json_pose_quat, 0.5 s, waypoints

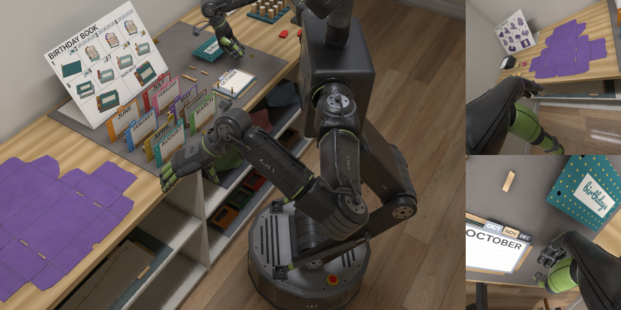R 294 -454 870, -74 45 -50, 22 -54 -81, 15, tips 15 32 124, 21 62 125, 4 62 126, -12 63 121, -28 64 109. L 402 389 1098, 0 0 -100, -100 0 0, 96, tips 15 12 123, 21 -106 124, 4 -106 125, -13 -107 122, -28 -104 102. Base. Camera 274 1145 1990, 2 -69 -73, -100 -2 -2
{"right": {"position": [0.294, -0.454, 0.870], "rotation": [0.384, -0.819, -0.284, 0.318], "gripper": 0.015, "thumb": [0.015, 0.032, 0.124], "index": [0.021, 0.062, 0.125], "middle": [0.004, 0.062, 0.126], "ring": [-0.012, 0.063, 0.121], "little": [-0.028, 0.064, 0.109]}, "left": {"position": [0.402, 0.389, 1.098], "rotation": [0.002, 0.708, -0.706, 0.002], "gripper": 0.096, "thumb": [0.015, 0.012, 0.123], "index": [0.021, -0.106, 0.124], "middle": [0.004, -0.106, 0.125], "ring": [-0.013, -0.107, 0.122], "little": [-0.028, -0.104, 0.102]}, "base": [0.000, 0.000, 0.000]}

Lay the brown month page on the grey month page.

{"right": {"position": [0.358, -0.338, 0.955], "rotation": [0.190, -0.893, -0.377, 0.159], "thumb": [0.015, 0.031, 0.124], "index": [0.021, 0.063, 0.126], "middle": [0.004, 0.062, 0.125], "little": [-0.027, 0.063, 0.109]}, "left": {"position": [0.402, 0.390, 1.098]}}
